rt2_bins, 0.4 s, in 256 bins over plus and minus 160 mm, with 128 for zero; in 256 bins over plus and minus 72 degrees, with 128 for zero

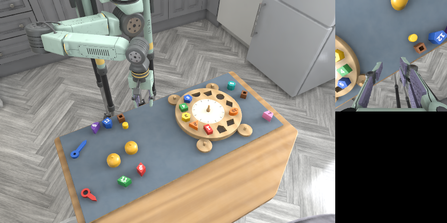R 543 -84 97, 1 1 -100, -57 -82 -1, 43. Base. Camera 1205 -324 838, -58 31 -75, 47 88 0

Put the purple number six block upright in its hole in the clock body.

0 116 36 128 128 128 116 163 128 128 128
